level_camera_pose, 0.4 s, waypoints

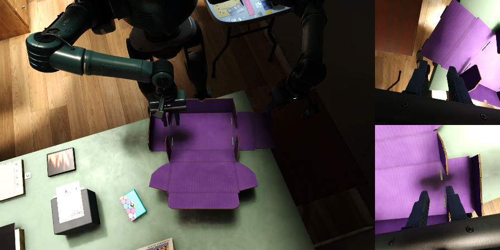R -102 847 372, 2 96 -27, -100 -1 -9, 29. L 245 858 421, -25 97 -2, -91 -24 -34, 35. Base. Camera 1259, -5 92 39, 100 6 0
R475712343502596473400499491029 L561714355475597498409476466035 B500500500

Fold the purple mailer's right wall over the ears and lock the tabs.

R494714339500600498400500494083 L556709350441580509438462432088
